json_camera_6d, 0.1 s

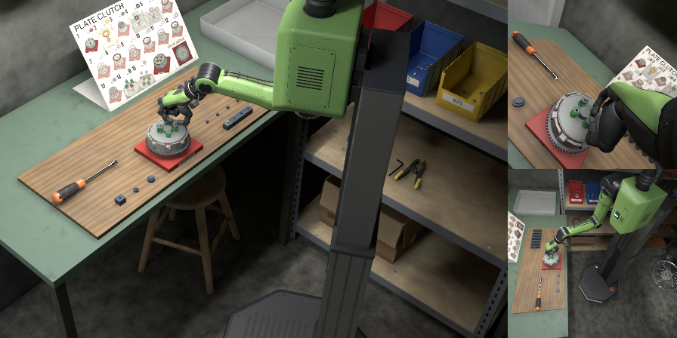R -233 -135 2098, -4 72 69, -90 -32 29, 5, tips 16 33 106, 20 60 108, 7 45 70, -10 41 62. Base. Camera 2317, 4 -73 -69
{"arm": {"position": [-0.233, -0.135, 2.098], "rotation": [-0.432, 0.610, -0.664, -0.901, -0.323, 0.290], "gripper": 0.005, "thumb": [0.016, 0.033, 0.106], "index": [0.020, 0.060, 0.108], "middle": [0.007, 0.045, 0.070], "ring": [-0.010, 0.041, 0.062]}, "base": [0.000, 0.000, 0.000]}

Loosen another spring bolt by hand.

{"arm": {"position": [-0.233, -0.135, 2.098], "rotation": [-0.432, 0.610, -0.664, -0.901, -0.322, 0.290], "gripper": 0.000, "thumb": [0.019, 0.037, 0.105], "index": [0.019, 0.054, 0.107], "middle": [0.007, 0.045, 0.070], "ring": [-0.010, 0.041, 0.062]}, "base": [0.000, 0.000, 0.000]}
